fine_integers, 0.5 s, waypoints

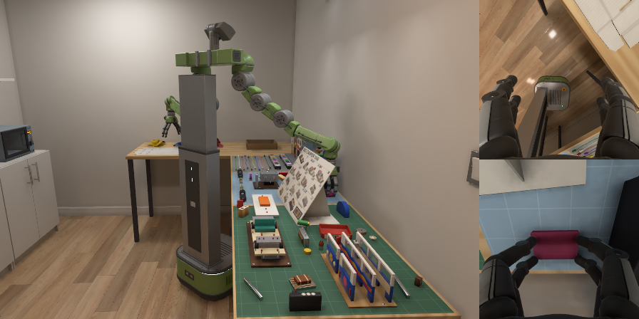R 199 -733 825, 0 -2 -100, 69 72 -1, 60, tips 18 -42 146, 18 34 146, -18 34 146, -18 -45 146. L 67 549 1005, 0 -1 -100, 100 1 0, 126, tips 18 74 147, 18 -74 147, -18 -74 147, -18 74 147. Base. Camera -1349 -1533 1407, 70 67 -24, 69 -72 0
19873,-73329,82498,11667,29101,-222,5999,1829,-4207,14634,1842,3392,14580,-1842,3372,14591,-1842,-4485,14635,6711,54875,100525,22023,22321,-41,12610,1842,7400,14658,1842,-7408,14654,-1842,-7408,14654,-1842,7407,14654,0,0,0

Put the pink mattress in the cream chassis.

18601,-73402,82942,11769,29130,362,11188,1827,-6550,14512,1842,6112,14674,-1842,6091,14683,-1842,-6705,14610,6770,54684,100645,22037,22336,-10,12610,1841,7401,14657,1842,-7409,14653,-1842,-7409,14653,-1842,7408,14653,7,3,-1
